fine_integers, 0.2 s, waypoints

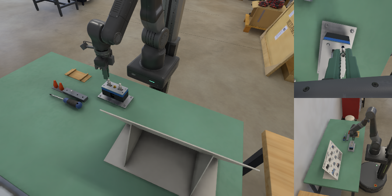R 378 -107 119, 0 1 -100, -95 -32 0, 8. Base. Camera 852 330 612, -64 -28 -71, -46 88 7
37777,-10690,11878,-25509,18219,47,779,0,0,0

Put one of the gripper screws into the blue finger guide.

37797,-10646,11401,-25381,18134,99,14,-4,-3,1
